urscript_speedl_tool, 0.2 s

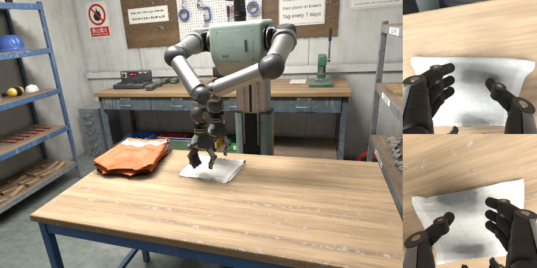R -36 587 1263, 0 100 1, -85 -1 53, 52, tips 0 -36 145, 23 34 147, 0 34 147, -23 34 147. L 39 589 1404, -1 100 1, 85 1 -52, 52, tips 0 36 145, 23 -34 147, 0 -34 147, -23 -34 147. Base. Camera 1449, -3 33 94, 100 8 0

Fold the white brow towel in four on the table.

speedl(in_tool([-0.008, -0.015, 0.008, 0.00, 0.00, -0.36]), a=5) # right
rq_move(154) # right
set_thumb([0.000, 0.000, 0.000]) # right
set_index([0.000, -0.005, 0.000]) # right
set_middle([0.000, 0.000, 0.000]) # right
set_ring([0.000, 0.000, 0.000]) # right
speedl(in_tool([0.016, -0.025, 0.009, 0.01, -0.01, -0.39]), a=5) # left
rq_move(152) # left
set_thumb([0.000, 0.000, 0.000]) # left
set_index([0.000, 0.000, 0.000]) # left
set_middle([0.000, 0.000, 0.000]) # left
set_ring([0.000, 0.005, 0.000]) # left
set_base([0.000, 0.000, 0.00])
